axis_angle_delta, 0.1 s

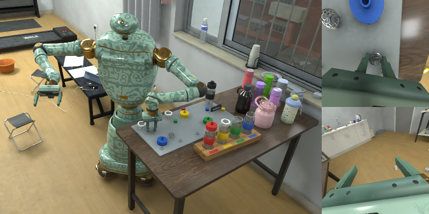R 558 -311 975, 92 25 -30, 26 -97 -1, 110. L 393 239 781, 0 1 -100, 40 -91 0, 33. Base. Camera 1776 475 1840, -84 -11 -54, -17 98 6

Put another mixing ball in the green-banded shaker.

right position: 0.0 0.0 0.0
left position: 0.0 0.0 0.7; gripper: 0.0
base: 0.0 0.0 0.0
